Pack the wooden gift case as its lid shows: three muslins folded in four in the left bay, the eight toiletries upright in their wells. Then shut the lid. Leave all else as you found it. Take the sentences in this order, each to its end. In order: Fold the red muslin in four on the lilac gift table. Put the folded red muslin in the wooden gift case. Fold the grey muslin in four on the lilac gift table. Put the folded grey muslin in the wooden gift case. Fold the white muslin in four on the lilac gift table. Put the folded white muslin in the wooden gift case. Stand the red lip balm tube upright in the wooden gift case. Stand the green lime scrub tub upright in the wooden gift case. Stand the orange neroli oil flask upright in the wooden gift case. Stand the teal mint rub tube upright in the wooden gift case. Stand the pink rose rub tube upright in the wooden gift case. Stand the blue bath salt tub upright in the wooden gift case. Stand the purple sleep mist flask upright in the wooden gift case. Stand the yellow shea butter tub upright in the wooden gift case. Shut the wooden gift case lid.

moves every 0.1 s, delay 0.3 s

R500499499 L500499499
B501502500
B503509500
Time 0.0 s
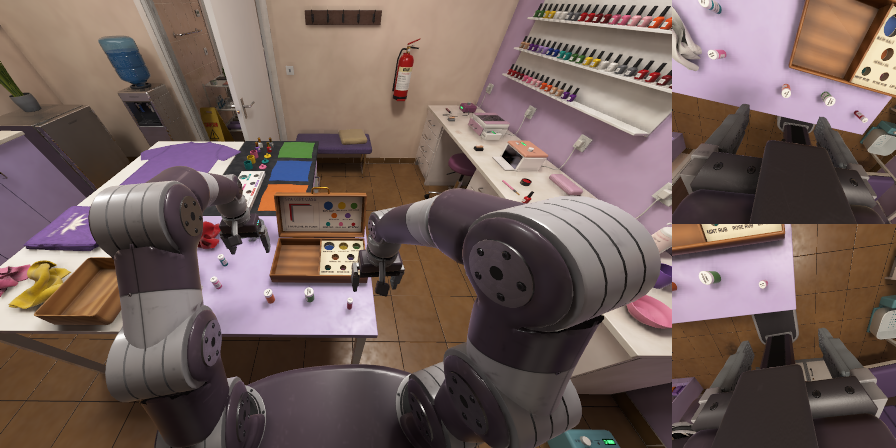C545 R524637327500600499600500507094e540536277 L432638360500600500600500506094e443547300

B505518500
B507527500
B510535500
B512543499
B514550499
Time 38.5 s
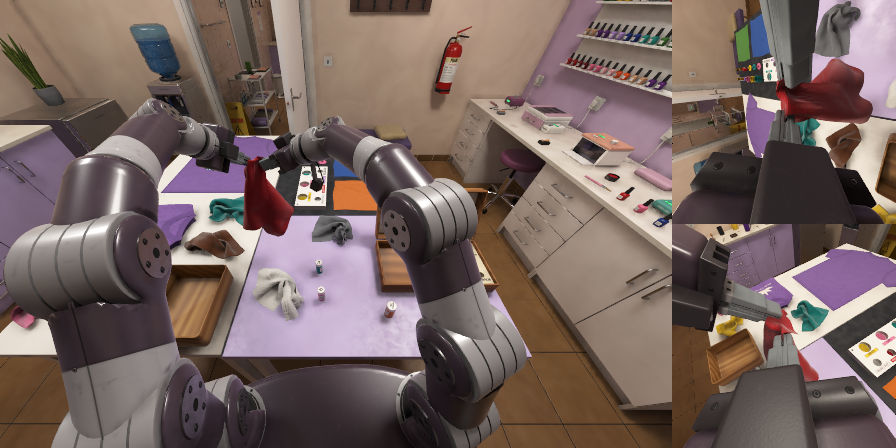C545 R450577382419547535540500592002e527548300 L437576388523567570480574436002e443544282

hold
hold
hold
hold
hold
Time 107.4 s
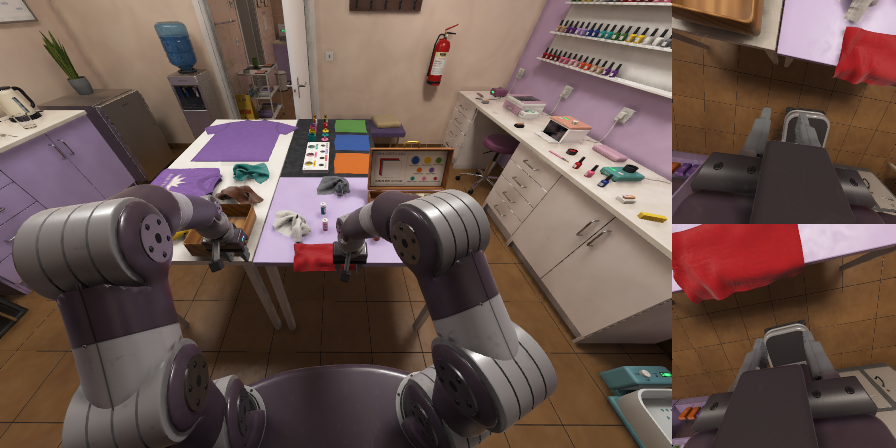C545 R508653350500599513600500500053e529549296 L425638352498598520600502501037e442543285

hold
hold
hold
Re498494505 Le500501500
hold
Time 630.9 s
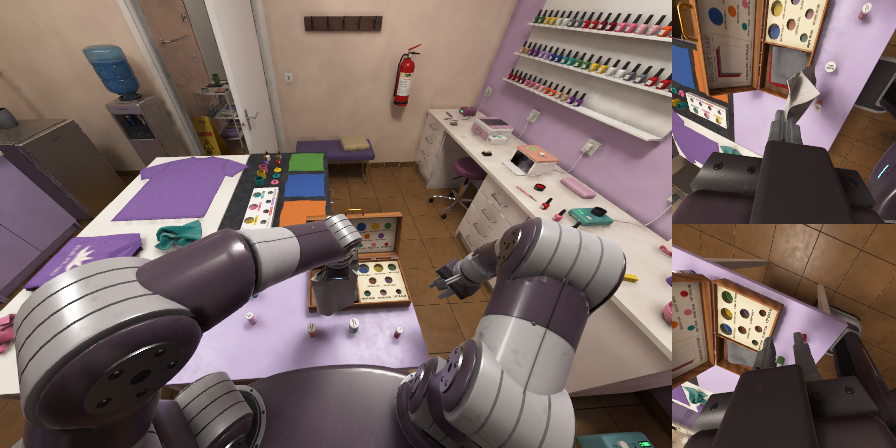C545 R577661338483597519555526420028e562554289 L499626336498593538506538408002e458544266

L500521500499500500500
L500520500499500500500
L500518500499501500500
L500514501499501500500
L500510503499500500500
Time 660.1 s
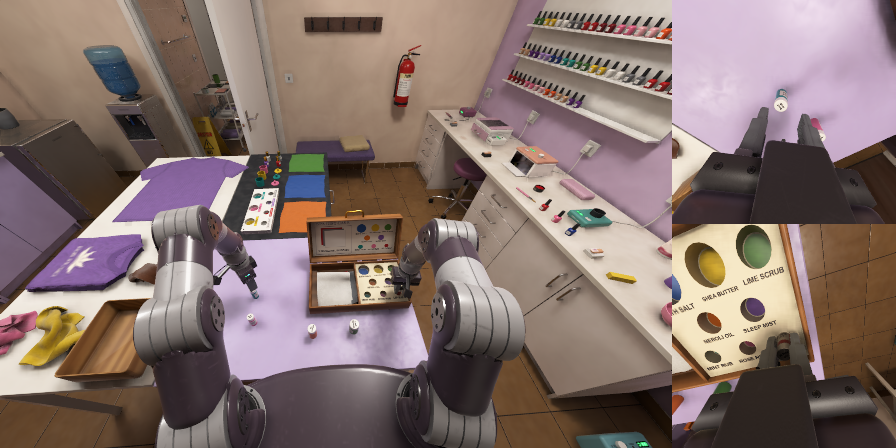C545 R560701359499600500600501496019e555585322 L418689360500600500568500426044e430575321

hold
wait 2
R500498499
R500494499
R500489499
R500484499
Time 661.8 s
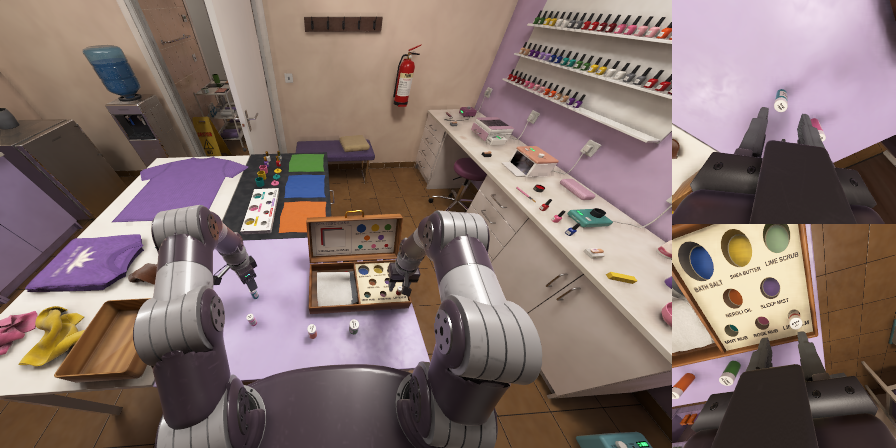C545 R549687350501600501600499503043e549572314 L418689360500600500568500426044e430575321

R469503478500497501505
R469504478499497501500
R469505478499498501500
R469507478500498501500
R469509480500497501505
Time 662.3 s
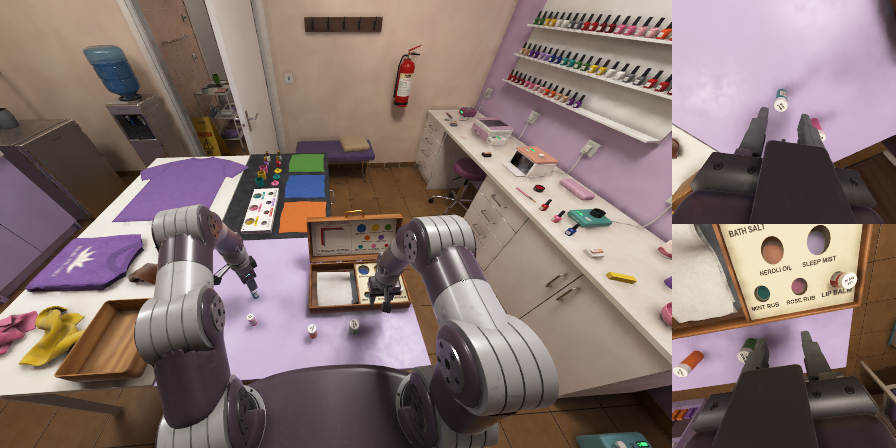C545 R534688339501600500600499508048e538569308 L418689360500600500568500426044e430575321

R470511481
R474510484500498501500
R482507489500498501500
R490505493
hold
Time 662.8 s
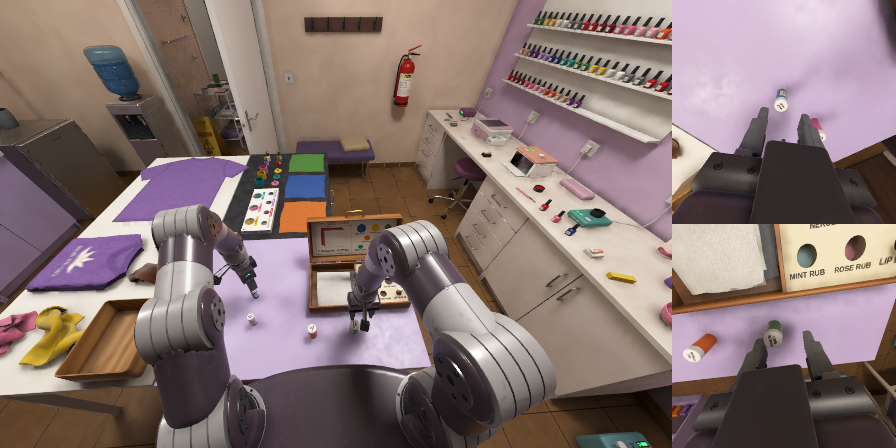C545 R518693329501600500599499512053e527571305 L418689360500600500568500426044e430575321

hold
hold
R500502499
R500506499
R500511498
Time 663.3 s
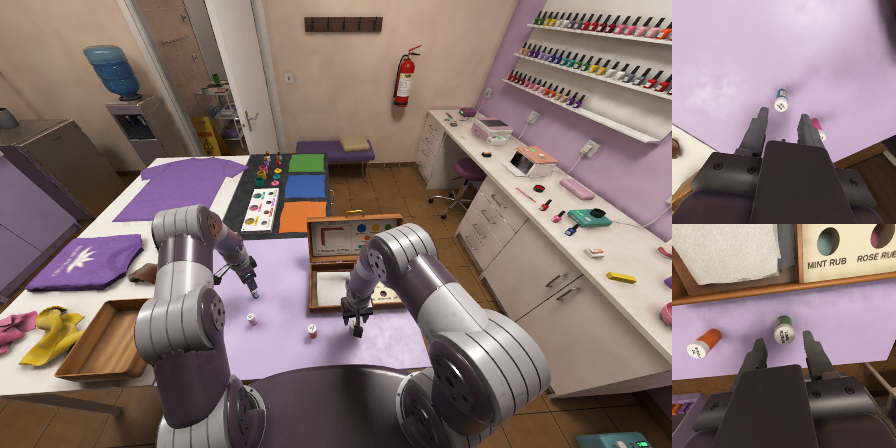C545 R515694327500600500599500513053e526572305 L418689360500600500568500426044e430575321

R500515498
R500516498
R500515497500500501500
R500512497
R500507499
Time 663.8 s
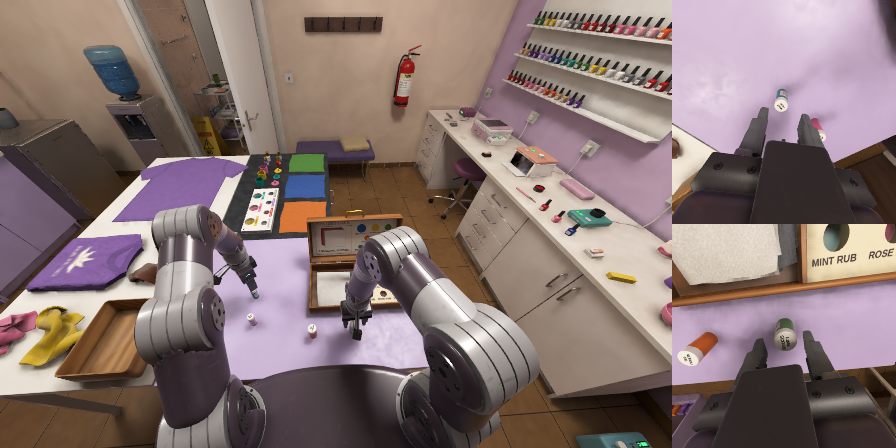C545 R515701327500600500599500513053e524578308 L418689360500600500568500426044e430575321

R500503499
hold
R501499499
R501499499500500500495
hold
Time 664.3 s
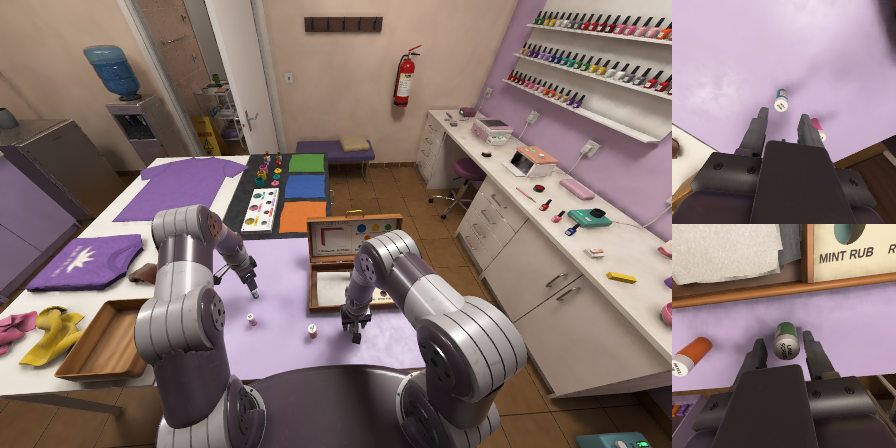C545 R515705326500600500599500513053e523581309 L418689360500600500568500426044e430575321

R501499499500500500495
hold
R500499499500500500495
hold
R501500500500500500495
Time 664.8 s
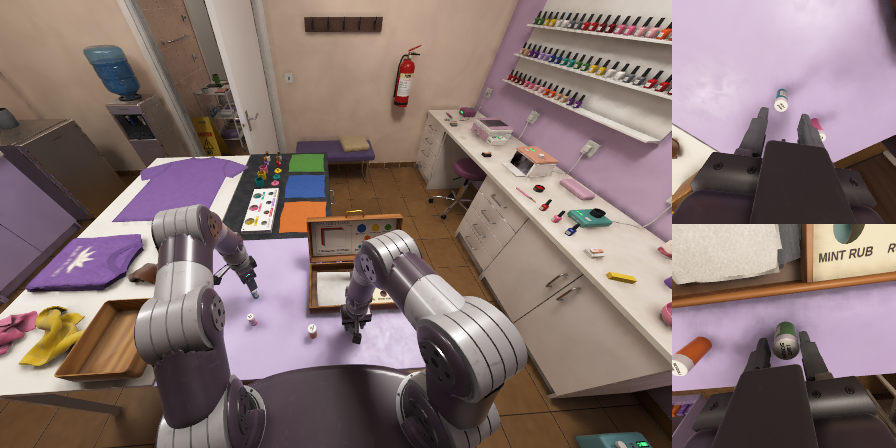C545 R515705326500600500599500513038e523581309 L418689360500600500568500426044e430575321

hold
R501499499501500500495
hold
R500499499500500500495
hold
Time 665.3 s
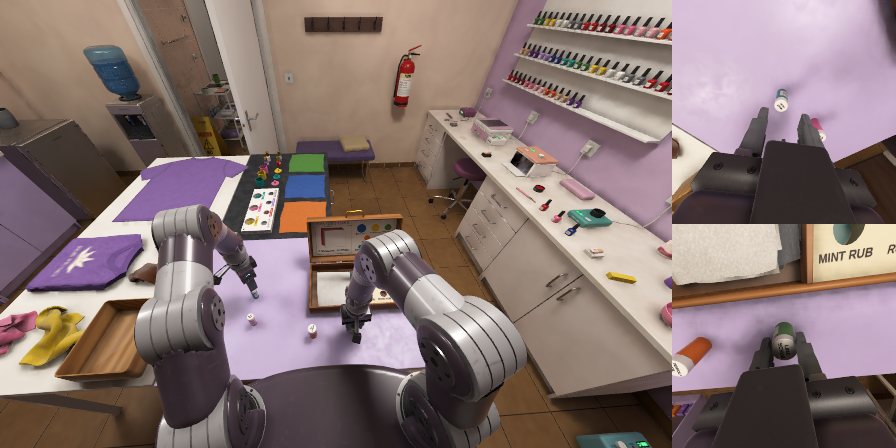C545 R515705327500600500599500513033e523581309 L418689360500600500568500426044e430575321

R500499499500500500504
R501500499
hold
R501498499
R501494499
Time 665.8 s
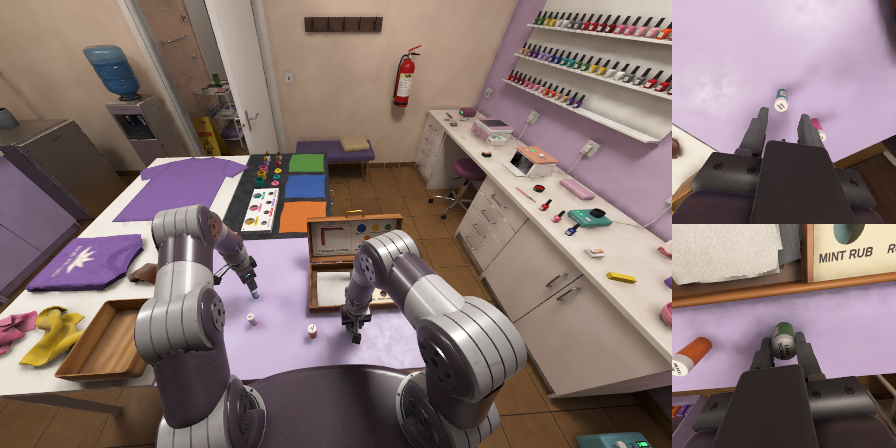C545 R515705327500600500599500513033e523581309 L418689360500600500568500426044e430575321

R501488500
R502480502
R504474503
R507471509500501500500
R510471514
R513475519500502500500
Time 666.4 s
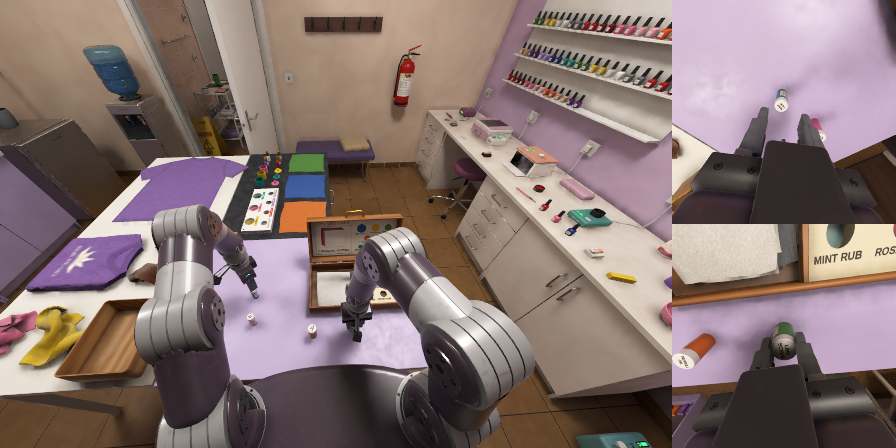C545 R515699327500600500599500513033e525574306 L418689360500600500568500426044e430575321

R515482521500502500500
R516490522500502500500
R516495523500502499500
R517497524500502499500
R519498525501502500500
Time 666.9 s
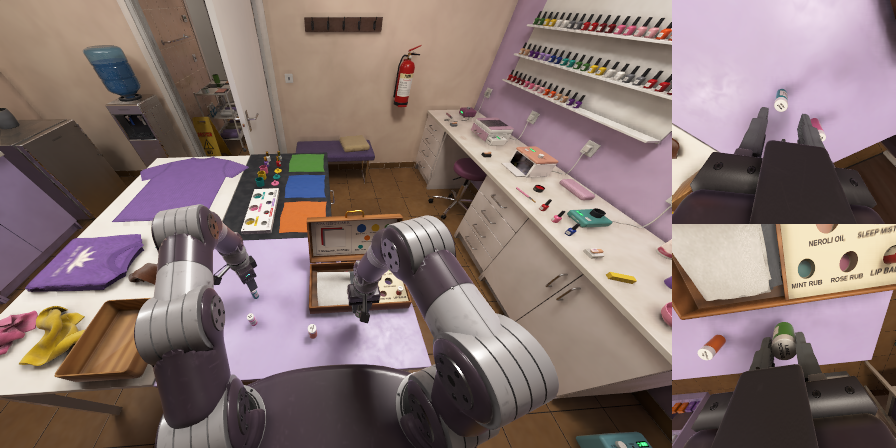C545 R522686338499600500600501510033e532567306 L418689360500600500568500426044e430575321

R521498526501502500500
R521498526500502499500
R521498526501502499500
R521499526501502500500
R522499526
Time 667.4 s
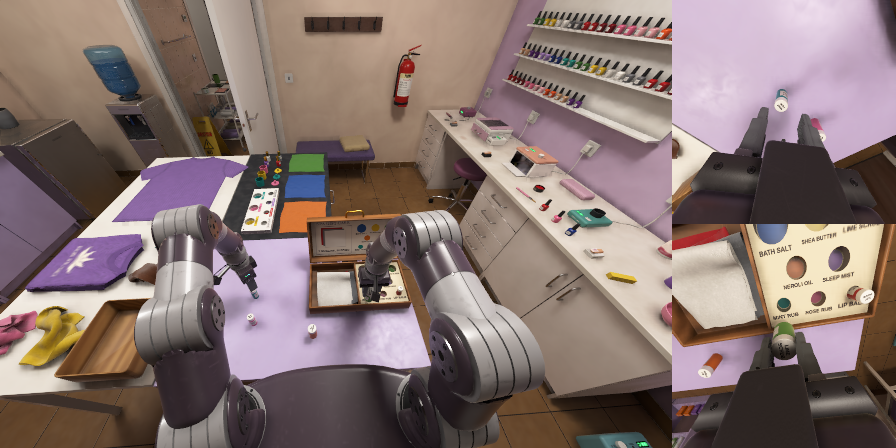C545 R531685351499600499600501506033e538571314 L418689360500600500568500426044e430575321

R522499526500502499500
R522500525
R523501525501501500500
R523501525501501500500
R523502524501502499500
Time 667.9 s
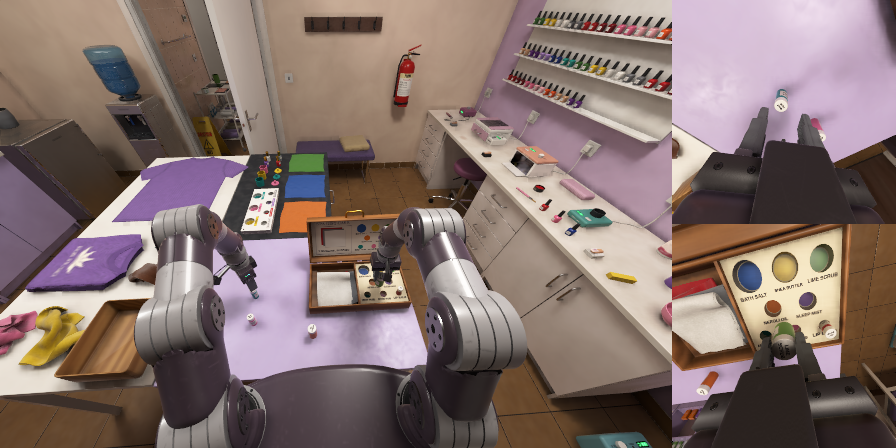C545 R542685366499600499600501503033e545576321 L418689360500600500568500426044e430575321

R521503523
R518504522501501500500
R514506519
R510508515
R507507509
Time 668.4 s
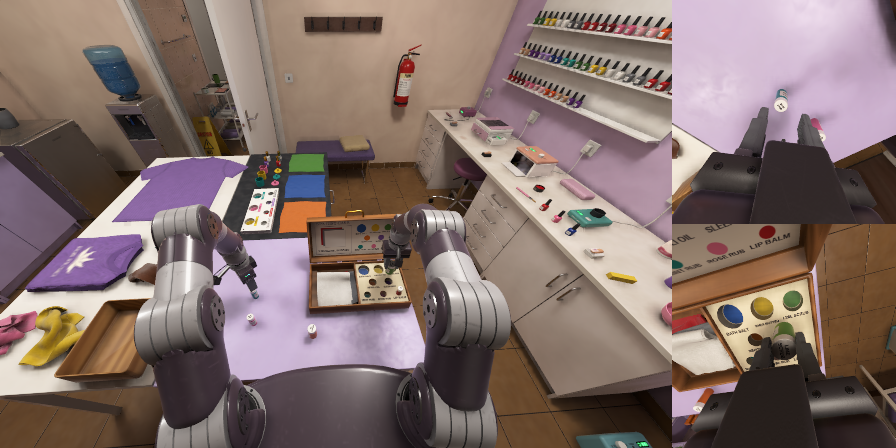C545 R555687381499600500600501500033e551585328 L418689360500600500568500426044e430575321

R503506505
hold
R500500499
hold
R500499499
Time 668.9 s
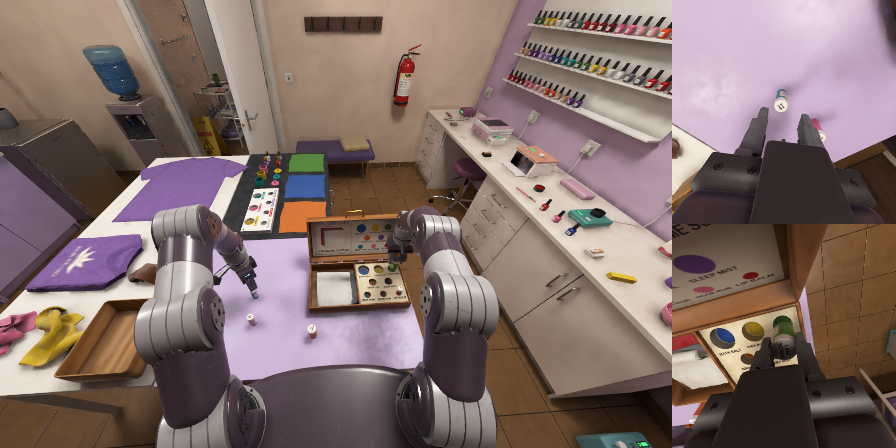C545 R559690386499600500600501500033e553591331 L418689360500600500568500426044e430575320

hold
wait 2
R499501499
R498503499
R498504499
R499504499
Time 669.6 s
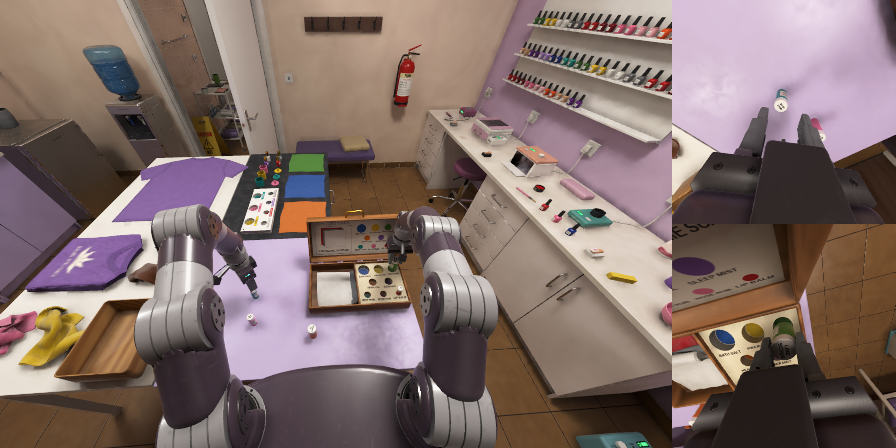C545 R558691386499600500600501500033e553591332 L418689360500600500568500426044e430575321

R500503499
R500503499
R500504498
R500504498
R501504499
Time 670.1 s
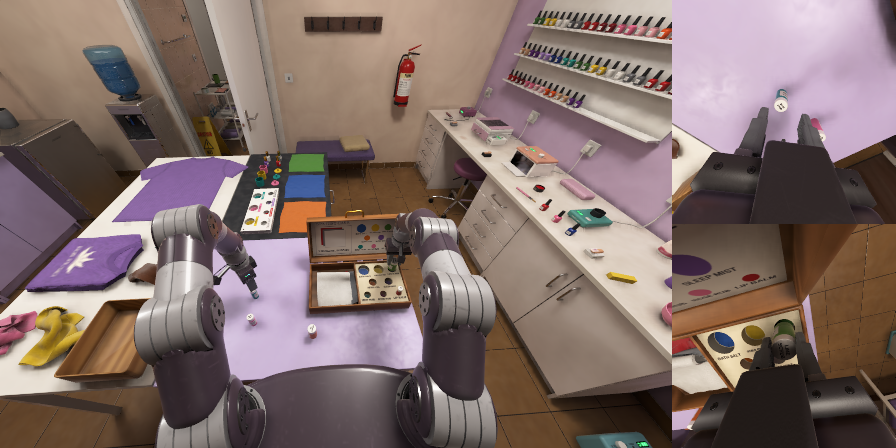C545 R558693386499600500600501500033e553593332 L418689360500600500568500426044e430575320

R501504499
R500504499
R500504499
R500503499
R500503499
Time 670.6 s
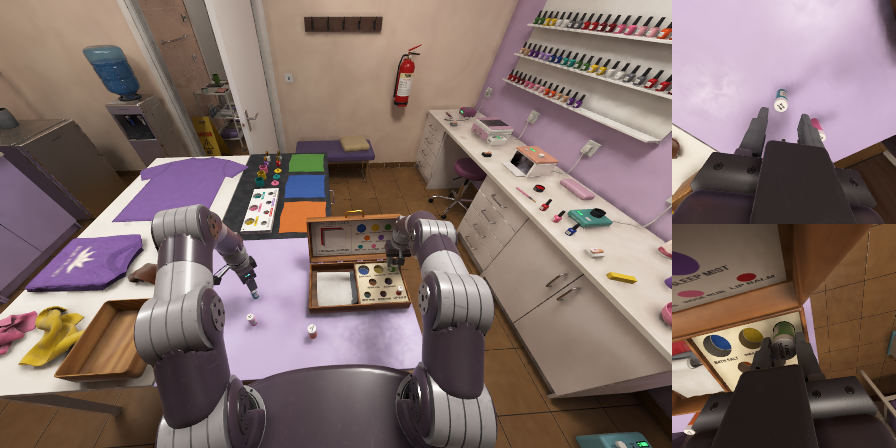C545 R558696386499600500600501500033e553595333 L418689360500600500568500426044e430575320

R500504499
R500504499
R500504499
R500503499
R500501499
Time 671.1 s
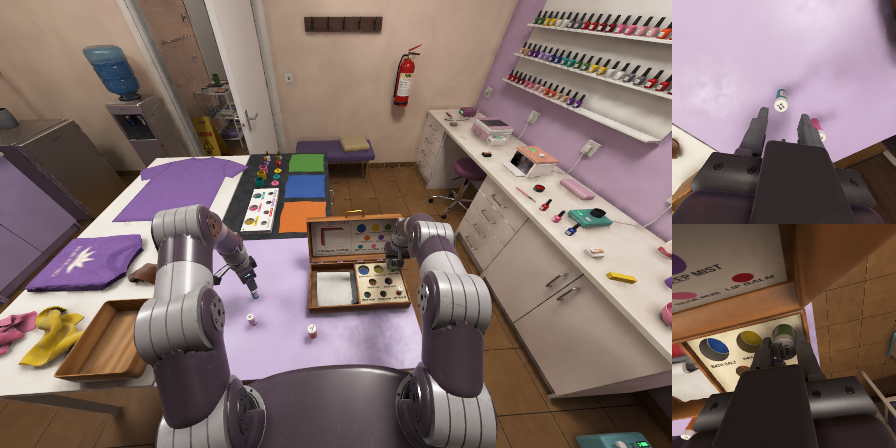C545 R558699386499600500600501500033e553597333 L418689360500600500568500426044e430575320

hold
hold
R500501499500500500510
hold
hold
hold
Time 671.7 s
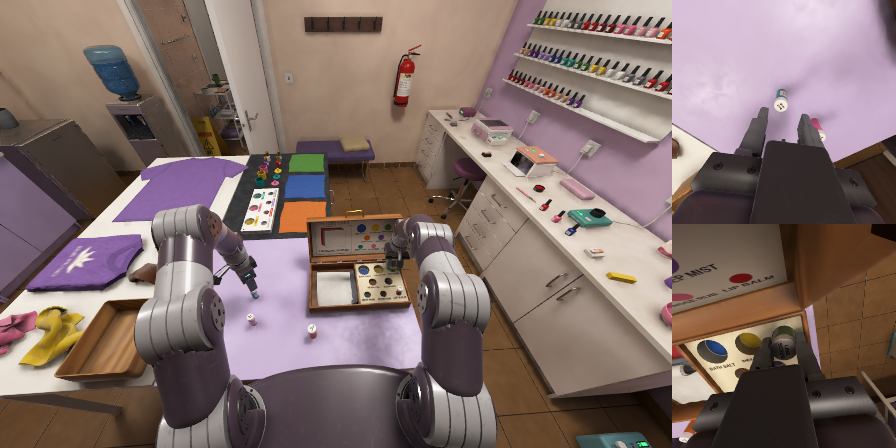C545 R558700387500600500600500500033e553598334 L418689360500600500568500426044e430575321

hold
hold
R500497499
R500493499
R500488499
R500483498
